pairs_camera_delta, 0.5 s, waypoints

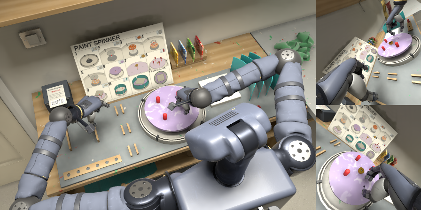R 105 12 1286, 2 58 82, -33 -77 55, 30, tips 15 25 124, 24 69 126, 7 69 125, -10 40 66, -21 39 59. L -224 38 1232, 16 39 91, -51 82 -26, 52, tips 15 -2 124, 15 -93 127, 6 -43 74, -10 -40 67, -21 -39 60. Base. Camera 1199, -3 -58 -82

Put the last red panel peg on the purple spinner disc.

R: position x=+125 y=-16 z=+12 rotation rx=+0.1 ry=+0.4 rz=-0.2 grip=+1 thumb thumb_x=+0 thumb_y=+0 thumb_z=+0 index index_x=+0 index_y=+1 index_z=+0 middle middle_x=+0 middle_y=+0 middle_z=+0 ring ring_x=+0 ring_y=+0 ring_z=+0 little little_x=+0 little_y=+0 little_z=+0 | L: position x=+0 y=+0 z=-1 rotation rx=+0.0 ry=+0.0 rz=+0.0 grip=-5 thumb thumb_x=+0 thumb_y=-9 thumb_z=+0 index index_x=+0 index_y=-9 index_z=-2 middle middle_x=+0 middle_y=+0 middle_z=+0 ring ring_x=+0 ring_y=+0 ring_z=+0 little little_x=+1 little_y=+1 little_z=+1 | base forward=+0 left=+0 turn_left=+0.0
